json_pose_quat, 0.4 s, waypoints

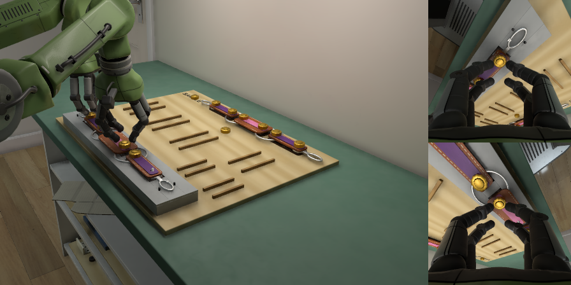R 322 -29 77, 13 16 -98, -79 62 0, 18, tips 18 -17 147, 18 17 147, -18 17 147, -18 -18 147. L 324 145 76, 8 -9 -99, 78 63 0, 20, tips 18 18 147, 18 -18 146, -18 -17 146, -18 17 146. Base. Camera -7 -791 442, 54 72 -43, 81 -59 2
{"right": {"position": [0.322, -0.029, 0.077], "rotation": [0.093, -0.434, 0.895, 0.046], "gripper": 0.018, "thumb": [0.018, -0.017, 0.147], "index": [0.018, 0.017, 0.147], "middle": [-0.018, 0.017, 0.147], "ring": [-0.018, -0.018, 0.147]}, "left": {"position": [0.324, 0.145, 0.076], "rotation": [0.055, 0.432, 0.900, -0.026], "gripper": 0.020, "thumb": [0.018, 0.018, 0.147], "index": [0.018, -0.018, 0.146], "middle": [-0.018, -0.017, 0.146], "ring": [-0.018, 0.017, 0.146]}, "base": [0.000, 0.000, 0.000]}

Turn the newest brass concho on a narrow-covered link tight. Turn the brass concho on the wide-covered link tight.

{"right": {"position": [0.309, -0.027, 0.076], "rotation": [0.060, -0.800, 0.591, 0.083], "gripper": 0.019}, "left": {"position": [0.331, 0.160, 0.075], "rotation": [0.061, -0.036, 0.997, 0.002], "thumb": [0.018, 0.017, 0.147], "middle": [-0.018, -0.017, 0.147], "ring": [-0.018, 0.017, 0.147]}}
